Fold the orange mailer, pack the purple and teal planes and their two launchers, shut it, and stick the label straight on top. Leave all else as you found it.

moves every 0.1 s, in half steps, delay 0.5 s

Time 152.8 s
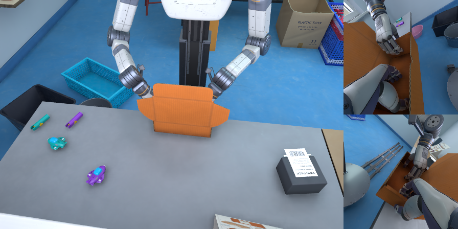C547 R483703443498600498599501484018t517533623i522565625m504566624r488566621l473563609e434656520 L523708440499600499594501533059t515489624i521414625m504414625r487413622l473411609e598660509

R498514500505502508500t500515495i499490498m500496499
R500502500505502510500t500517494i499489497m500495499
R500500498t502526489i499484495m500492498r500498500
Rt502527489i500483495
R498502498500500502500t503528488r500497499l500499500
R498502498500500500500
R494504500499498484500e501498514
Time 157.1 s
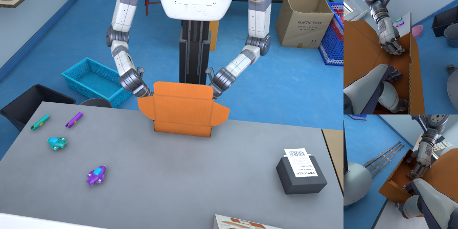C547 R481707443497600500599503485004t516538623i522557624m504558624r488557622l473557609e433656520 L523708440499600499594501533060t515490624i521415625m504415625r487413622l473411609e598660509

R483502411 L489508411e489496411
R485502411 L489508411e491490410
R488502417 L492508416e488488421
R489502431 L493508432e481490441
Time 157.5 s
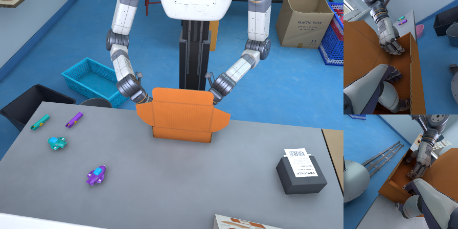C547 R480707435497600500599503485004t516539623i522557624m504558624r488558622l473557609e434656512 L522708432499600499594501533060t517491624i521415625m504416625r487413622l473411609e596661502

R490502449 L494508448e492490450
R494502468 L496510468e503490464
R497502484 L501514482e510492475
R500502494 Le507496489
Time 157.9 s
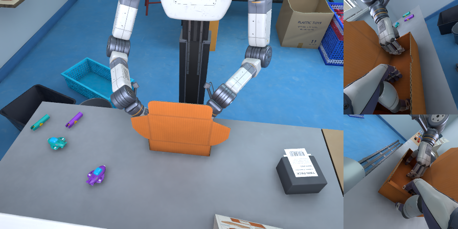C547 R477707419497600500599503485004t516539623i522557624m504558624r488558622l472558610e437655497 L519708416499600499594501533061t516491624i521414625m504415625r487413622l473411609e593660486

L504514498
hold
hold
hold
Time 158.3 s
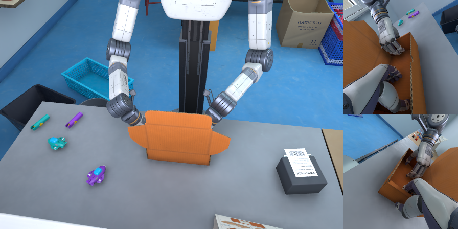C547 R476707408497600500599503485004t516539623i522557624m504558624r488558622l472558610e439653488 L517708405499600499594501533062t516492624i521414625m504415625r487413622l473411609e591658475

hold
R500504496t503526488r500493497l501499499
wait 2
R500500498500500496500t502520491i499490496m501496498r501495498
R502492500499498492500t501507498i499497499m500499500r501498499l500499500
R502472502t500499500i500501500m500501500r500501500l500501500
R504448500
R502424500t500500499i501502500m500502500r500502500l500503500
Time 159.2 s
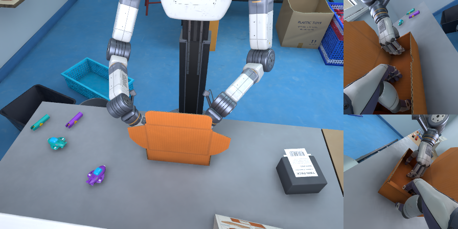C547 R476707408497600500599503485004t516538623i522557624m504558624r487558622l473558609e439653487 L517708405499600499594501533062t517492624i521414625m504416625r487413622l473411609e592658474

R502416498500500500500t499499501i499502501m500501501r500498499l499500500
R500426498t500508498i499497499m500499500r500496499l500498500
R500450498t501518495i499492498m500496499
R500482498t503525489i499487495m501493497l500498500
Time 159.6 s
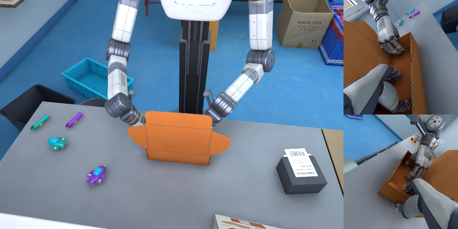C547 R476705408500600500599500486007t516536624i521558625m504558624r487558622l473558609e439653487 L517708405499600499594501533062t517493624i521414625m504416625r487413622l473411609e592658474

R500504496t503523489i499488495m501493497
R500520498t500494504i500499502m500498502r500496500l500496500
R500524498l500496500
R502522498t500495504i501496501m499498502
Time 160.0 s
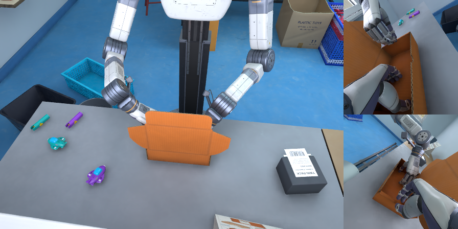C547 R476689409500600499599500486005t515539623i521557624m504559625r487556621l473558609e436651487 L517708405499600499594501533062t517493624i521414625m504416625r487413622l473411609e592658474

R500516496t501500500i500496499m500499500
R500514498t501506498i500495498m500499499r500497500l500497500
R498510498
R498496498t500503499i500498499m500500499r500500501l499500500
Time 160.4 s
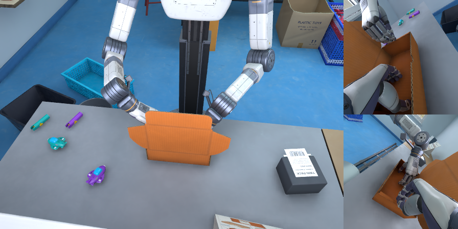C547 R476689409500600500599500486000t515545622i521556626m504554625r487553621l472555609e435651486 L517708405499600499594501533062t517493624i521414625m504416625r487413622l473411609e592658474

R496482498504504500500t500496500i500502499m500503500r500507501l500505500
R480474500514524493500t500491501i500506500m500506501r501507500l500511500
R460474501525546486500r501509500l500508500
R446480504535558481500t500491500i500507500m500507500r500508499l500508500
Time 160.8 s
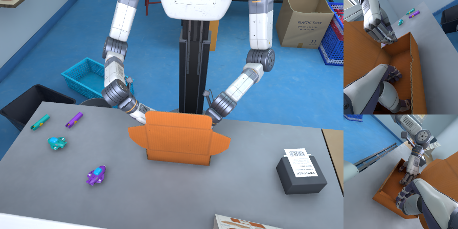C547 R476690409500600499599500486000t515542624i521554626m504554625r487550621l472552609e436651487 L517708405499600499594501533062t517492624i521414625m504415625r487413622l473411609e592658474

R446484504537562479500t500495500i500505500r500507500l500506500
R444484504537564479500t500494500i500506500m500506500r500507500l500507500e498506526
R444484504535564479500t500495500i500505500m500505500r500506500l500506500
R446484504535562481500t500494500i500505500m500505500r500506500l500505500
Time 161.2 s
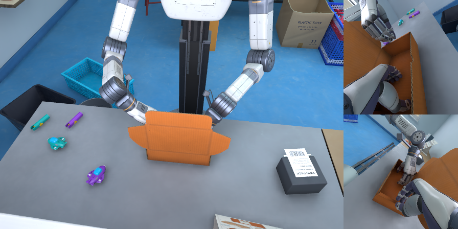C547 R474687409503600504597498477005t515537624i521557625m504558625r488555622l472559609e435651487 L517708405499600499594501533062t517493624i521414625m504416625r487413622l473411609e592658474

R446486502535562479500t500495500i500505500m500504500r500504500l500504500
R451488492534560477500t500495500i500505500m500505500r500505500l500505500
R456490479530558474500t500495500i500505500m500505500r500505500l500505500
R465494459526554472500t500495500i500505500m500505500r500505500l500505500
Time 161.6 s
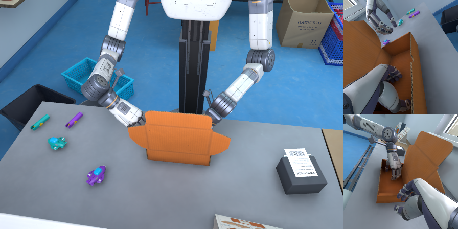C547 R464683411523595523579496438020t515530624i521564625m504565625r488565621l472567609e433652491 L517708405499600499594501533062t517493624i521414625m504416625r487413622l473411609e592658474

R471500440522552468500t500495500i500505500m500505500r500505500l500505500
R478502425518550467500t500495500i500505500m500505500r500505500l500505500
R484504419514550467500t500495500i500505500m500505500r500505500l500505500
R486504417510544469500t500495500i500505500m500505500r500505500l500505500
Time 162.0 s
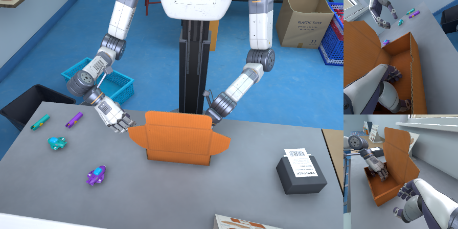C547 R455679411547584529547504412032t515523624i521571625m504571625r488571621l473573609e432653496 L517708405499600499594501533062t517493624i521414625m504416625r487413622l473411609e592657474

R487504413506540473500t500495500i500504500m500504500r500504500l500504500
R493504408502534480500t500495500i500505500m500504500r500504500l500504500
R505504411501528484500t501495500m500504500r500504500l500503500
R545502430499520490500e522496474
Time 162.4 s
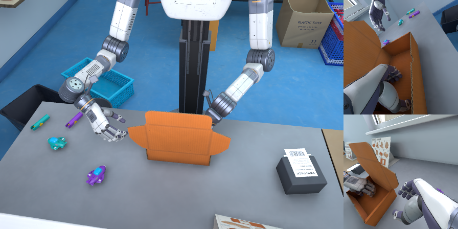C547 R451678400572567519516510402045t515517624i521577625m504577625r488578621l473580609e435653492 L517708405499600499594501533062t517493624i521414625m504416625r487413622l473411609e592657474

R577502462500512496500e515510507
R568502503e505520536
R533504532
R509504545
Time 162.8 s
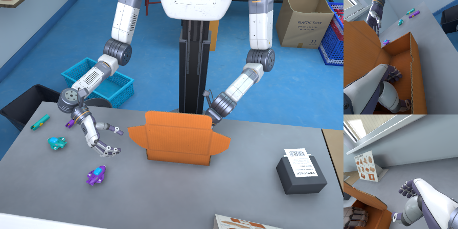C547 R449678382585553501493514401056t514511624i521583625m504583625r488583621l473586609e440651483 L517708405499600499594501533062t517493624i521414625m504416625r487413622l473411609e592657474

R509506545
R508504529t499499500
hold
hold
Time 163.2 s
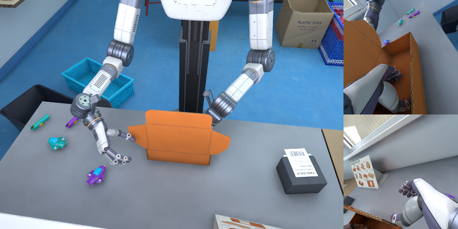C547 R460678376587550495487514402060t515509624i521584625m504585625r488585621l473587609e443651481 L517708405499600499594501533062t517493624i521414625m504416625r487413622l473411609e592658474

Rt500495500
Rt500494500
R509504507t501493500
R522504520
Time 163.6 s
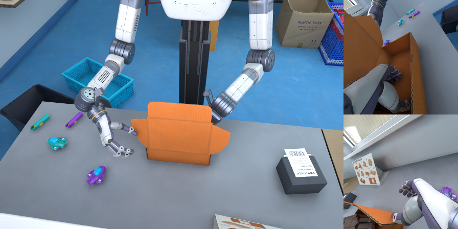C547 R461678384587550495486514402057t515512624i521584625m504585625r488585621l473587609e443655490 L517708405499600499594501533062t517493624i521414625m504416625r487413622l473411609e592658474

R536504527t501492500
R546502525
R553500514t502492500e504508528
R554498504t503493500e499504518
R554498494e496500504
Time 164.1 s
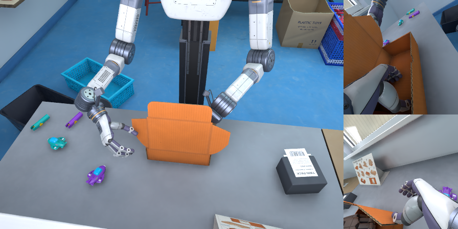C547 R462678385587550495486514402057t514512624i521584625m504585625r488585621l473587609e443655491 L517708405499600499594501533062t517493624i521414625m504416625r487413622l473411609e592658474

R553500482t503497500e499498492
R548500472t502499500e498494480
R539500463t502501500e506494471
R531500460t502502500e505492465
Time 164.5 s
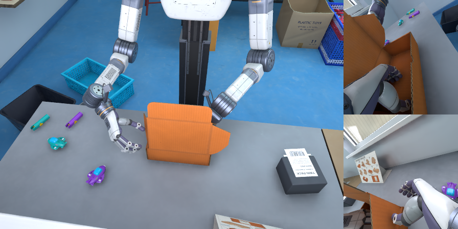C547 R468678389587550495486513402060t513510624i521584625m504585625r488585621l473587609e445658496 L517708405499600499594501533062t517493624i521414625m504416625r487413622l473411609e592658474

R523502458t502504500e495488464
R515502461t502505500e489486467
R509504463t502505500
R504504468t501505501
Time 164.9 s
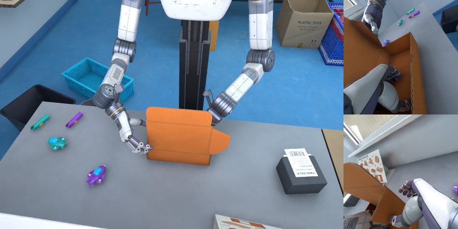C547 R479678387587550495487514402066t515504624i521584625m504585625r488585621l473587609e444657495 L517708405499600499594501533062t517493624i521414625m504416625r487413622l473411609e592658474

R502504474t501505501
R500502480t500505501
Rt500505500
Rt500505500
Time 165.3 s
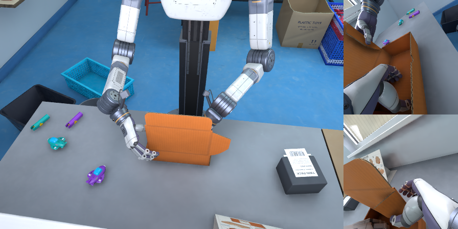C547 R483678380587550495487514402064t516505624i521584625m504585625r488585621l473587609e444655488 L517708405499600499594501533062t517493624i521414625m504416625r487413622l473411609e592658474

Rt500505500
Rt500505500
hold
hold
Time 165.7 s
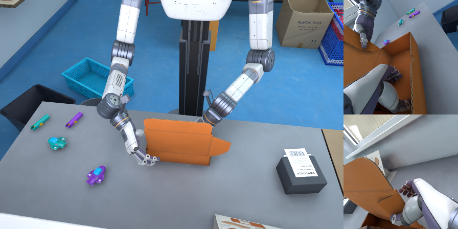C547 R484678376587550495487514402062t516507625i521584625m504585625r488585621l473587609e445653484 L517708405499600499594501533062t517493624i521414625m504416625r487413622l473411609e592658474

hold
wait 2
Rt500505499
hold
Rt499504499
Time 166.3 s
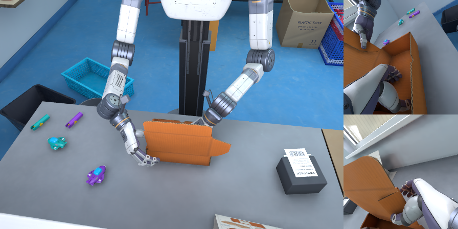C547 R484678375587550495487514402061t516509625i521584625m504585625r488585621l473587609e445653484 L517708405499600499594501533062t517492624i521414625m504416625r487413622l473411609e592658474

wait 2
Rt499503500
hold
Rt499503501
R497502508
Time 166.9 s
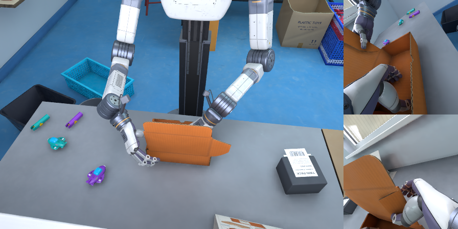C547 R484678375587550495486514402060t515510624i521584625m504585625r488585621l473587609e445653484 L517708405499600499594501533062t517492624i521414625m504415625r487413622l473411609e592658474

R496502530
R488502551
R476502560
R458502555t500501500
R445506542
R450506528t500499500
R471504510t501498500
hold
